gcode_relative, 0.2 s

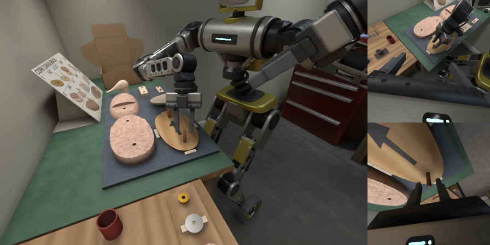R 363 73 876, 24 23 -94, -69 73 0, 36. L 311 280 1092, 33 -66 -67, -92 -38 -8, 110. Base. Camera 629 454 1197, -48 -69 -54, -80 60 -6

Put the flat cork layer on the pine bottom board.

T1 G91 G1 X1.3 Y-11.1 Z22.5 A-0.3 B1.1 C-2.0 S75.8
